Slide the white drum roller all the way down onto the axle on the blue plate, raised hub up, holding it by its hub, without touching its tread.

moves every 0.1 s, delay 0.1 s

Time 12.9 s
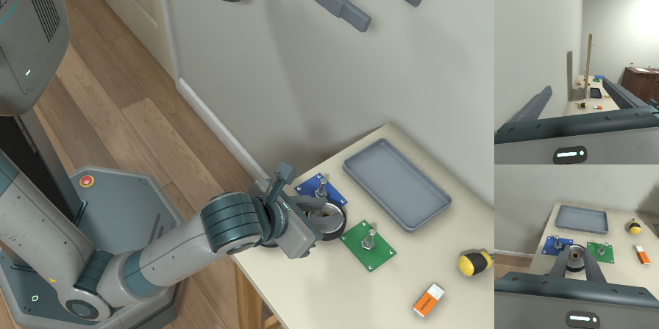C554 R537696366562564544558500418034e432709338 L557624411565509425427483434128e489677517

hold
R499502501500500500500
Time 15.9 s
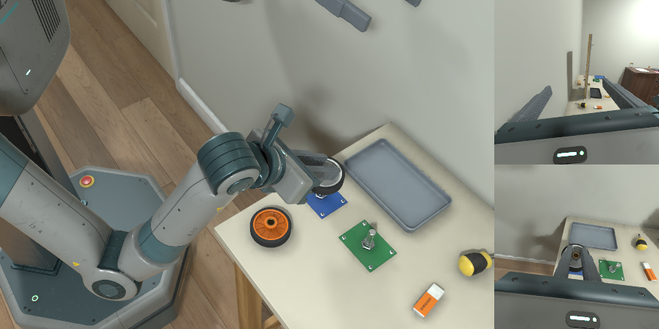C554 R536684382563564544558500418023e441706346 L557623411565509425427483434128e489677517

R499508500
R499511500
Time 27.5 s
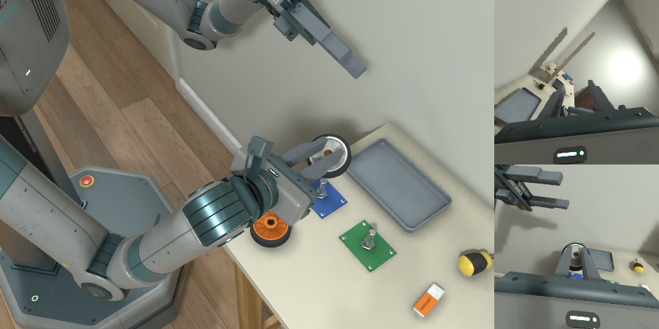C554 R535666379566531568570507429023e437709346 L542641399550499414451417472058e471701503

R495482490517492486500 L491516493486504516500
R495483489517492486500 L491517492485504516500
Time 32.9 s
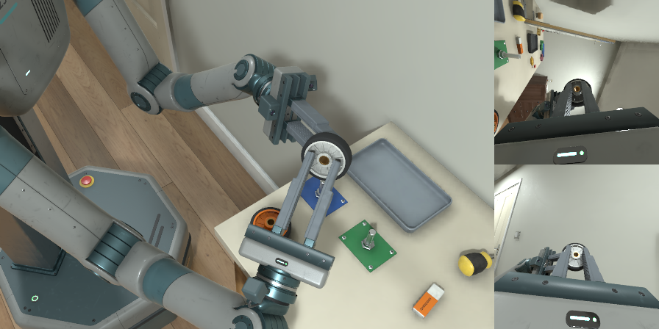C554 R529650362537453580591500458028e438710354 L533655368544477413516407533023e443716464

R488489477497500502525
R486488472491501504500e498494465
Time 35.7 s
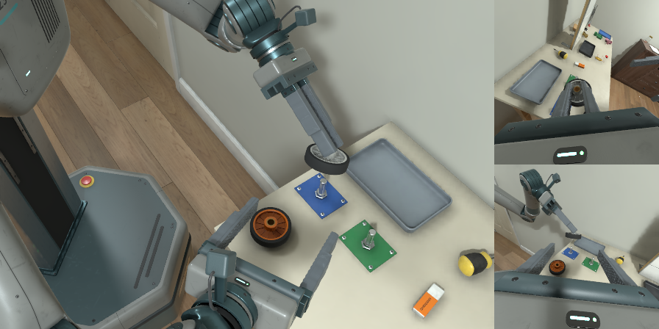C554 R516655338544537582588499453109e429689300 L536669379553557437453457423023e489686485

L499510503519501490500e511484490
L499511503519501490500e509486488
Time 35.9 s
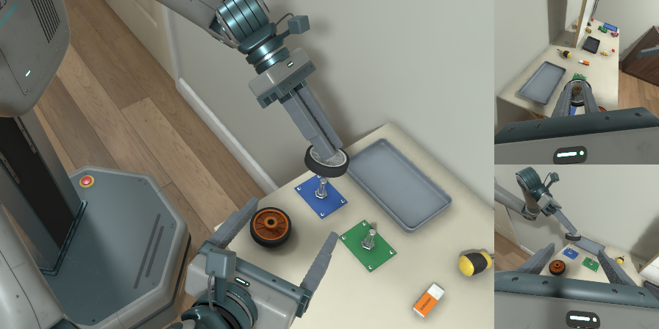C554 R516655338544537582588499453109e429689300 L536670379557560444450470418023e492682483

L499514502518501491500
L499519501515501492500
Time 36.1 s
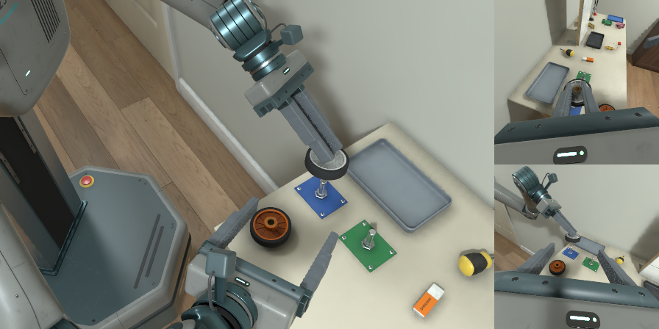C554 R516655338544537582588499453109e429689300 L536673380560563450448483416023e493680481

L499522501510500495500
L498524501
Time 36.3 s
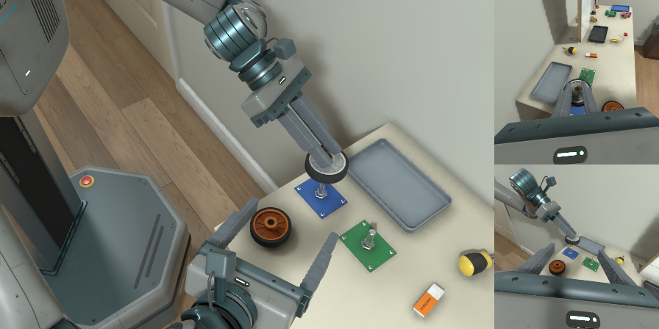C554 R516655338544537582588499453109e428689300 L536675380563564455447492415023e494678480

L498520501501500499500
hold
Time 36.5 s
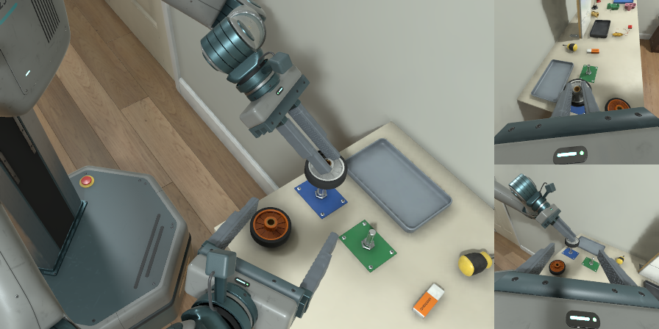C554 R516655338544537582588499453109e429689300 L536679380564565459447499415023e494679480

hold
hold
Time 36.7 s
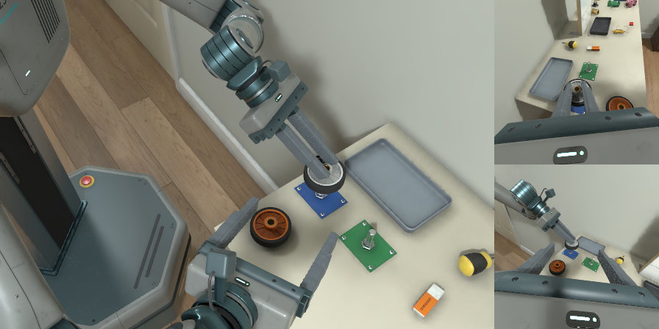C554 R516655338544537582588499453109e429689300 L536683380565564459447500415023e493681481

L499499501
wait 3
R499499502
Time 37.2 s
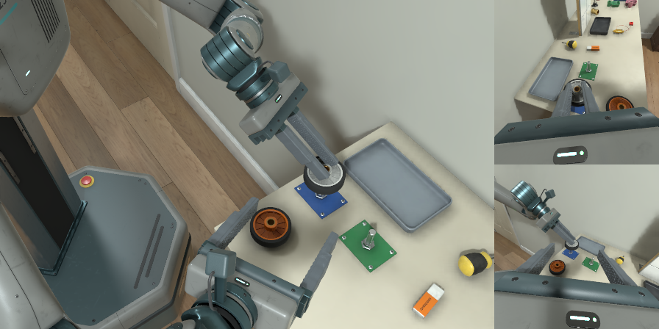C554 R516655338544537582588499453109e429689300 L536683380565564459447499415023e492681481

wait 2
R499498502 L499499501
L499501501
L499503501
L500504502
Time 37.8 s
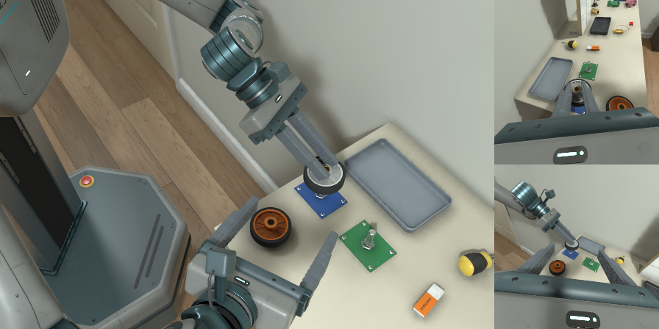C554 R516655338544537582588499453109e429689300 L536684379565564459447499415023e492681481

L500505502
L499505501
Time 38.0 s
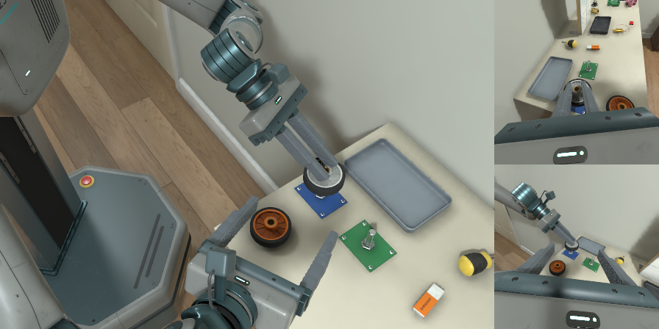C554 R516655338544537582588499453109e429689300 L536685380565564459447499415023e492681481

L499505501
L499506501
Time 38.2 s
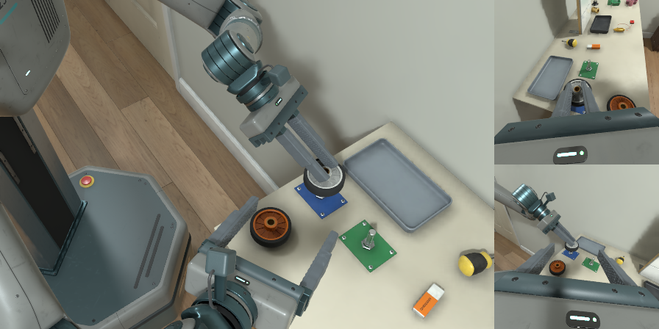C554 R516655338544537582588499453109e429689300 L536686380565564459447499415023e492682482

L499505501
L499505501
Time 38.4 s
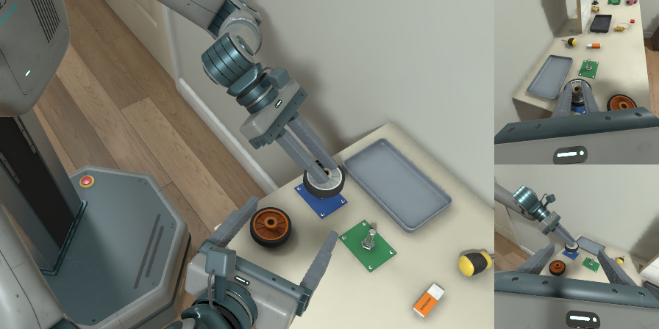C554 R516655338544537582588499453109e429689300 L536687380565564459447499415023e491683482

L499505501
L499506501
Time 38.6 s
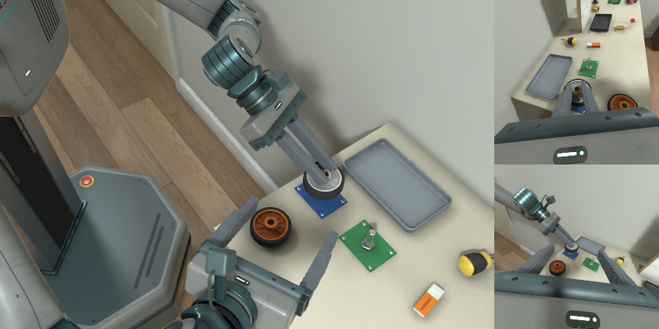C554 R516655338544537582588499453109e429689300 L536688380565564459447499415023e491683483

L499506501
L499506501
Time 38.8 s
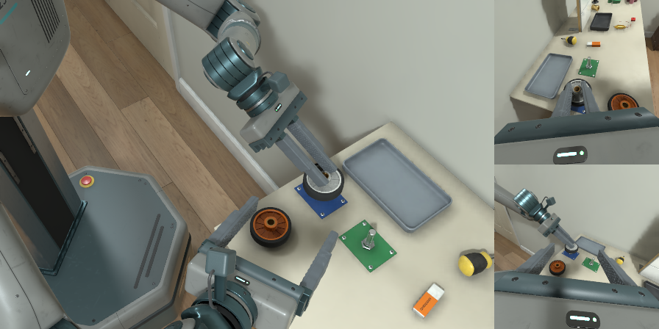C554 R516655338544537582588499453109e429689300 L536689380565564459447499415023e491684483

L499505501e496505500
L499505501e496505500
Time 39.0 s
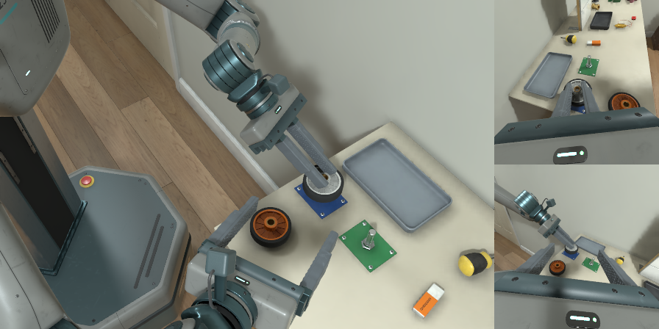C554 R516655338544537582588499453109e429689300 L536691380565564459447499415023e490684483

L499505501e496505500
L499505501
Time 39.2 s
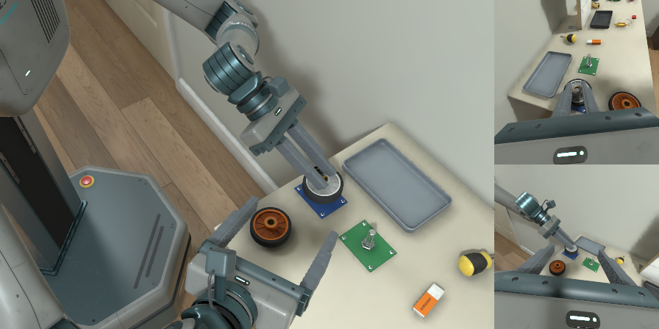C554 R516655338544537582588499453109e429689300 L536692380565564459447499415023e489685483

L499506501
L499506501
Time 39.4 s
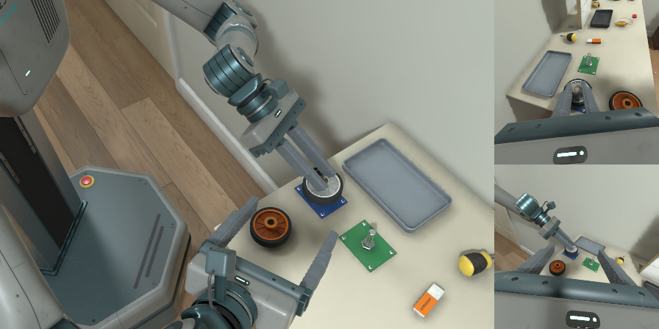C554 R516655338544537582588499453109e429689300 L536693380565564459447499415023e489686483

hold
L499500501
